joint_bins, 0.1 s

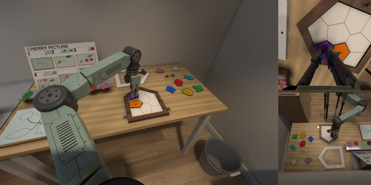R joints -25 97 84 89 83 96 15, 746 -195 51, 0 0 -100, -99 -17 0, 14. Torso joints 573. Base. Camera 234 -31 530, 70 -27 -66, -36 -93 0

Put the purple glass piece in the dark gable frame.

128 128 128 128 128 128 128 15 128 128 128 128
